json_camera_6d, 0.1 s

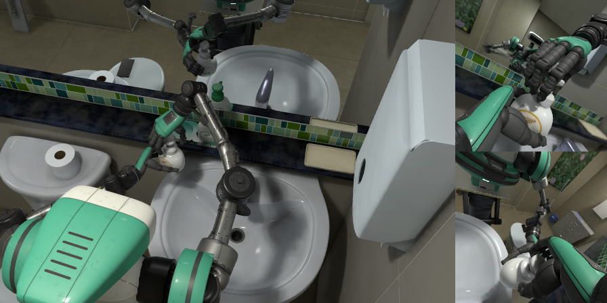R -185 -18 1451, -1 60 80, -87 39 -31, 63, tips 15 8 124, 21 86 125, 4 86 126, -13 86 122, -27 88 109. L -183 20 1509, 94 4 35, 11 90 -41, 72, tips 16 0 125, 20 -89 126, 4 -86 125, -13 -85 121, -27 -87 110. Base. Camera 2310, 1 -59 -80
{"right": {"position": [-0.185, -0.018, 1.451], "rotation": [0.499, 0.697, -0.515, -0.866, 0.393, -0.309], "gripper": 0.063, "thumb": [0.015, 0.008, 0.124], "index": [0.021, 0.086, 0.125], "middle": [0.004, 0.086, 0.126], "ring": [-0.013, 0.086, 0.122], "little": [-0.027, 0.088, 0.109]}, "left": {"position": [-0.183, 0.020, 1.509], "rotation": [0.332, -0.424, -0.843, 0.114, 0.905, -0.410], "gripper": 0.072, "thumb": [0.016, 0.000, 0.125], "index": [0.020, -0.089, 0.126], "middle": [0.004, -0.086, 0.125], "ring": [-0.013, -0.085, 0.121], "little": [-0.027, -0.087, 0.110]}, "base": [0.000, 0.000, 0.000]}

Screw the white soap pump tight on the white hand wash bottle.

{"right": {"position": [-0.185, -0.016, 1.458], "rotation": [0.499, 0.701, -0.509, -0.866, 0.394, -0.307], "gripper": 0.041, "thumb": [0.015, 0.021, 0.124], "index": [0.021, 0.074, 0.125], "middle": [0.004, 0.074, 0.126], "ring": [-0.013, 0.074, 0.122], "little": [-0.027, 0.076, 0.109]}, "left": {"position": [-0.183, 0.020, 1.508], "rotation": [0.323, -0.432, -0.842, 0.116, 0.901, -0.418], "gripper": 0.058, "thumb": [0.017, -0.035, 0.123], "index": [0.020, -0.076, 0.126], "middle": [0.004, -0.074, 0.124], "ring": [-0.013, -0.082, 0.121], "little": [-0.028, -0.088, 0.109]}, "base": [0.000, 0.000, 0.000]}
